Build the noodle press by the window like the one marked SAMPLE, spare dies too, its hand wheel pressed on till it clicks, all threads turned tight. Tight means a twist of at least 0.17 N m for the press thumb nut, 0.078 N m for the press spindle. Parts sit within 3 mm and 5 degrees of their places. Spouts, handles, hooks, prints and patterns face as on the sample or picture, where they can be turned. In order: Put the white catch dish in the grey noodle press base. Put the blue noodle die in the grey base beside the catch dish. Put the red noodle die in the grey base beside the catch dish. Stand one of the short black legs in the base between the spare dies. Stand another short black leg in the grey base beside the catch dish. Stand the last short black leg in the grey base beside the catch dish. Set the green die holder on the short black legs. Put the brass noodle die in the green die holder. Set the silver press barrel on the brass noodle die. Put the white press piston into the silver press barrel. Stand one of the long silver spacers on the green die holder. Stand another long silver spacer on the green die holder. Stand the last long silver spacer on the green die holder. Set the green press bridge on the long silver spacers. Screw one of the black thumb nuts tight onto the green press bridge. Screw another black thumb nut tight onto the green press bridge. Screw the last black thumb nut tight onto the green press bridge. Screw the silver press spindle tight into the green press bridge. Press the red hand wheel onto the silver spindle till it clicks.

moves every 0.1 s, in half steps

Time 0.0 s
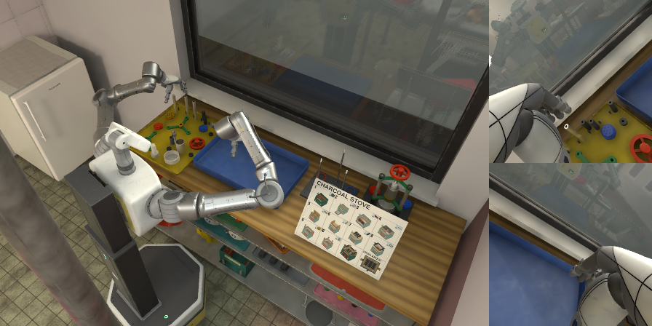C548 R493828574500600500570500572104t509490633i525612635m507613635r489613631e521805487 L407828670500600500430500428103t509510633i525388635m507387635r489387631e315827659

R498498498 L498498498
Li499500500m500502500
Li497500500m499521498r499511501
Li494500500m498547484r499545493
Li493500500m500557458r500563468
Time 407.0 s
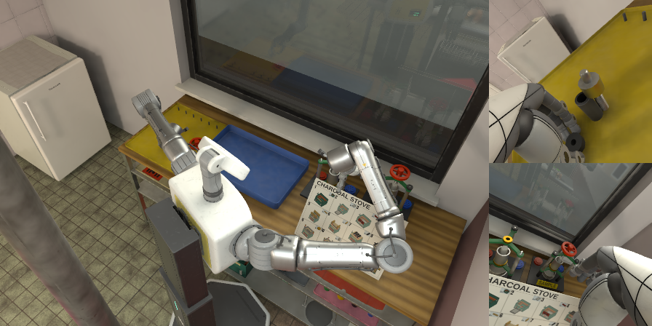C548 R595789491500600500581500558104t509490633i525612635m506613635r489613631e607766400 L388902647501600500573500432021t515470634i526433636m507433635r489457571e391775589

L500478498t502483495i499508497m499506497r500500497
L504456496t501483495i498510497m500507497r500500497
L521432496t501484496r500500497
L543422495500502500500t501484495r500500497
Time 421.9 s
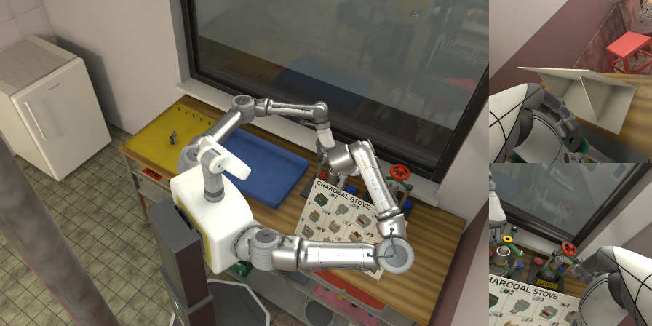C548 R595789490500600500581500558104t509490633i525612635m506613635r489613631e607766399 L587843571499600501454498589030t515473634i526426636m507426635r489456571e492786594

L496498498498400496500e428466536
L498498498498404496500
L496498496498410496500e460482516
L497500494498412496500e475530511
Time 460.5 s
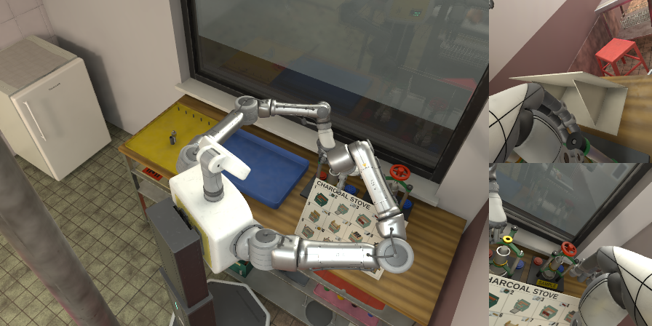C548 R595789490500600500581500558104t509490633i525612635m506613635r489613631e607766400 L588844571501600500479500598018t515469633i525433635m507435634r489453561e499786589

L502498500502554502500t501471489
L502496498502554502500t501471489i497517493
L502496498502538500500t501472489
Lt501471489
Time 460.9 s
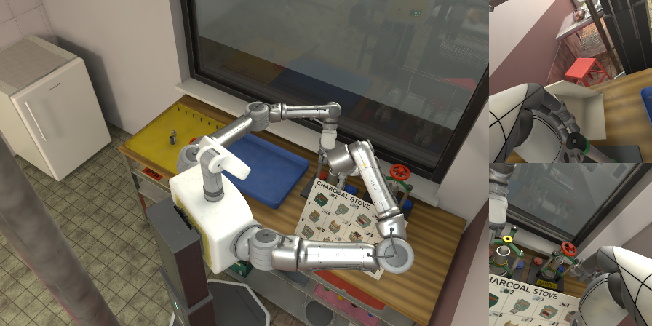C548 R595789490500600500581500558104t509490633i525612635m506613635r489613631e607766400 L588844571500600500514500599018t516468633i525432635m507435634r489453561e510787580

Lt501472489i498518493
Lt501472489
L498498498500500500500t501472489
Lt501472489
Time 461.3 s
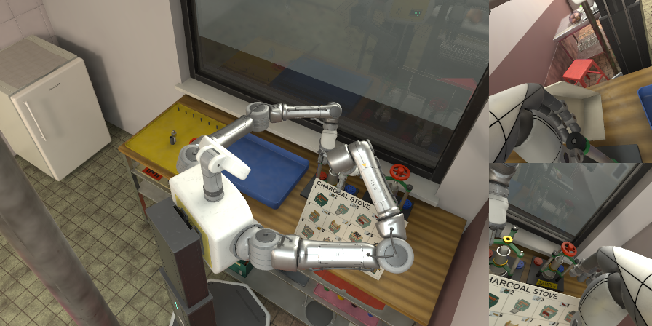C548 R595789490500600500581500558104t509490633i525612635m506613635r489613631e607766400 L587844571500600500515500599018t516468633i526433635m507435634r489453561e510787580

Lt501471489i497517494
L498498498t501471489
L496498498t501471489
Lt500471489
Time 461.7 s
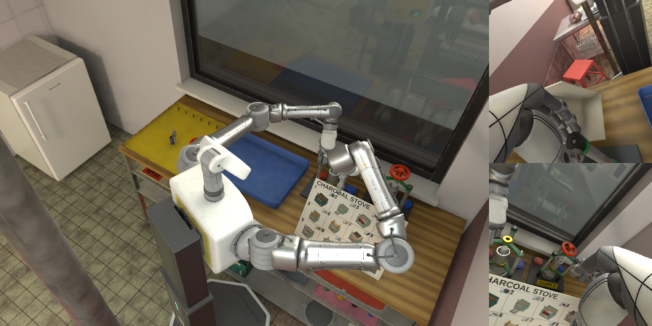C548 R595789490500600500581500558104t509490633i525612635m506613635r489613631e607766400 L587844571500600500515500599018t516468633i527434635m507435634r489453561e510787580

Lt501471489
Lt501471489
Lt500471489
Lt500471489
Lt500471489
Lt500471489
Lt500471489
Lt500481494i497511496m500508497
L500496500t500495499i499503499m500502499
L502496500t500501500i500499500m500499500
L502498500502502500500
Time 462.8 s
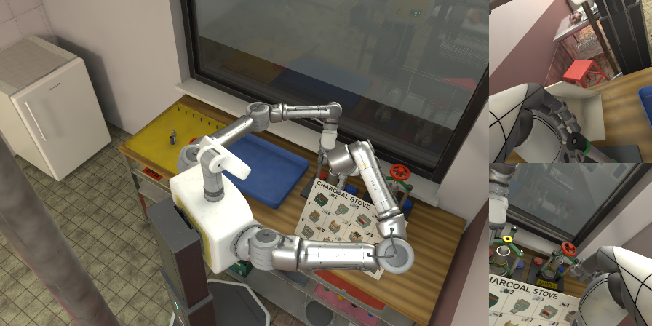C548 R595789490500600500581500558104t509490633i525612635m506613635r489613631e607766400 L588844571500600500515500599021t515470634i527432635m507433635r489453561e510787580

hold
Lt500501500i500500499m500499500
Lt499504500i500498500m500496500
Lt499505500i499495500m500493500r500502504
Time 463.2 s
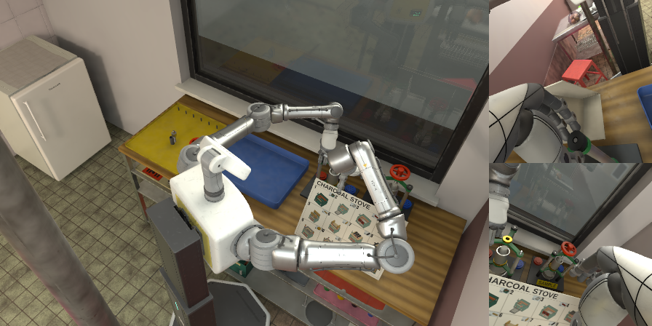C548 R595789490500600500581500558104t509490633i525612635m506613635r489613631e607766400 L588844571500600501516499599025t515472634i527429635m507432634r489453561e511787579

L496496500t499503500i499494500r500501506
Li499496500m500496500r500501506
Lm500498501r500501506
Li499501501
